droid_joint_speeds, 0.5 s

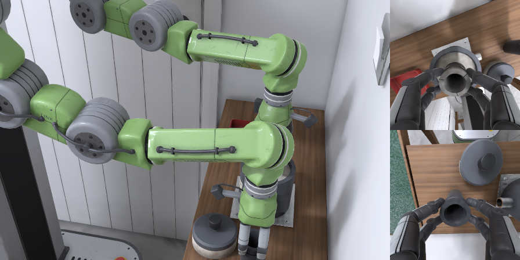R joints 1 17 41 43 135 126 44, 602 -210 99, 0 0 -100, 0 100 0, 38, tips 19 -26 146, 18 28 146, -18 30 146, -18 -29 146. L joints -20 29 48 21 42 -122 132, 612 6 155, 0 0 -100, -34 -94 0, 40, tips 19 27 146, 18 -28 146, -18 -28 146, -18 28 146. Torso joints 742. Base. Camera 611 -856 867, -16 78 -61, 98 20 1

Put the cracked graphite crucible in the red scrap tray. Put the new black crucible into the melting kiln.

[-0.01, -0.01, 0.09, -0.01, -0.07, 0.11, -0.06, 0.81, 0.000, 0.000, 0.000, 0.000, 0.000, 0.000, 0.000, 0.000, 0.000, 0.000, 0.000, 0.000, 0.04, 0.01, 0.34, -0.10, 0.25, -0.40, 0.22, 0.80, 0.000, 0.000, 0.000, 0.000, 0.000, 0.000, 0.000, 0.000, 0.000, 0.000, 0.000, 0.000, 0.001, 0.000, 0.000, 0.000]
